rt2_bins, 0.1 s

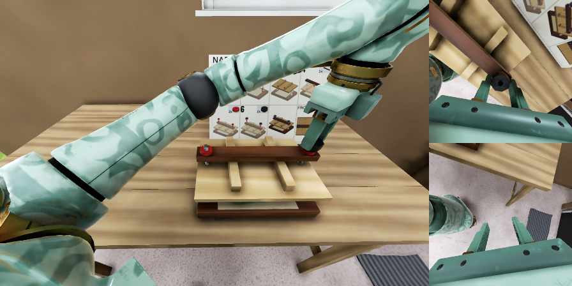R 363 -341 148, 34 25 -91, 87 -45 20, 50. L 553 3 157, 0 1 -100, 91 -41 -1, 37. Base. Head 34 41. Camera 233 47 358, 62 43 -66, 57 -82 0

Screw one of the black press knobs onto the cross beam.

0 128 128 128 128 128 128 139 128 128 128 128 128 126 177 128 128 128 128 128
